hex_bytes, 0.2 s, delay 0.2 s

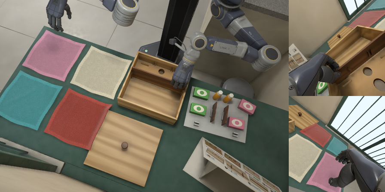R -309 887 694, 0 100 0, -40 0 -91, 62, tips 15 8 125, 21 85 125, 4 86 125, -12 86 122, -28 89 109. L 215 1009 463, -3 100 -5, 43 6 90, 0, tips 16 -40 125, 21 -55 126, 4 -54 125, -13 -53 122, -28 -52 109. Base. Camera 1130, 6 93 36, 100 -7 0

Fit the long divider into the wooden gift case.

80080080080080080058D8008008008008008008008008008008008008008008007F97FB842800800800FFF800800800800800800800800800800800800800800800800800800
